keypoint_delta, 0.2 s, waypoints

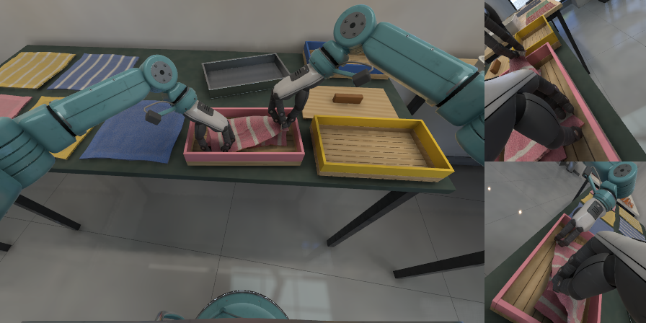R 107 363 374, 0 99 -16, -100 0 3, 0, tips 14 41 124, 21 47 124, 4 53 125. L -72 435 343, 0 98 -20, -100 -1 -3, 24, tips 15 -27 124, 21 -66 125, 4 -67 125. Base. Head 0 55. Camera 468, 0 82 57, 100 0 0

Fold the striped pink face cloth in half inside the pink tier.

R500500500t504529485i499483491m501489494 L500501500495500500504500501t500500501i500500500m500500500
